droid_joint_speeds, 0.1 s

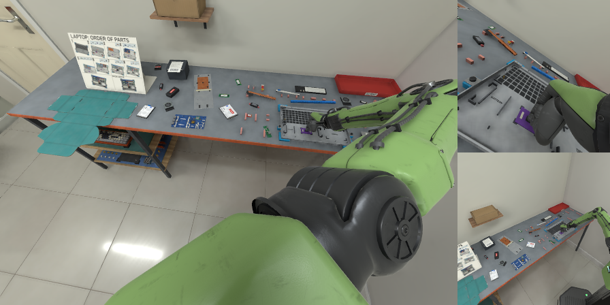R joints -57 90 75 -7 124, 334 -661 18, 6 1 -100, 77 -64 4, 0, tips 21 44 81, 18 42 122, 6 44 75, -10 40 66. Torso joints 710. Base. Camera 106 -33 650, 44 -27 -86, -53 -85 0

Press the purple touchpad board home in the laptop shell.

[-0.01, 0.01, 0.00, 0.01, 0.01, 1.00, 0.000, 0.000, 0.000, 0.000, 0.000, 0.000, 0.000, 0.000, 0.000, 0.000, 0.000, 0.000, 0.009, 0.000, 0.000, 0.00]
